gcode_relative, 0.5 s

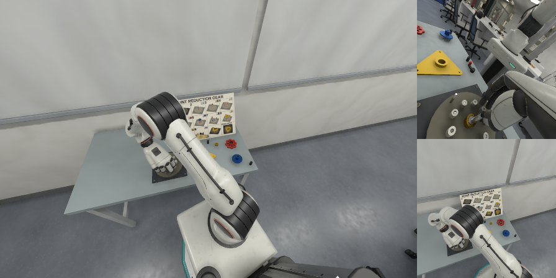R 475 144 51, -6 -2 -100, -94 -34 6, 12, tips 21 49 176, 34 82 178, 9 84 178, -14 61 80, -31 59 72. Camera 10 122 804, 56 -30 -77, -47 -88 0

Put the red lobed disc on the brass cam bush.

G91 G1 X0.4 Y0.4 Z56.9 A0.0 B0.0 C0.0 S14.0
M100 (index) 0.0 1.4 0.0
M100 (ring) 0.1 -2.4 8.4
M100 (little) -0.5 -2.3 6.1
